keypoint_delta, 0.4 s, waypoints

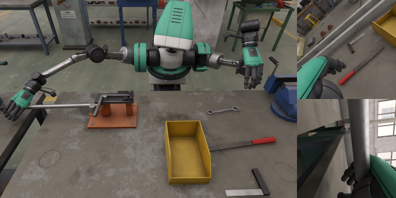R -664 663 666, -64 67 -38, 27 -27 -92, 22, tips 14 28 125, 21 65 125, 4 65 125, -12 65 122, -27 68 109. L 419 465 709, 0 100 -1, -2 1 100, 96, tips 15 12 123, 21 -106 124, 4 -106 125, -13 -107 122, -28 -104 102. Camera 707, 0 64 77, 100 0 0

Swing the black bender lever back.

R513501476497494501487504527t503511499i500499500l500499500 L500501499499500501499500501
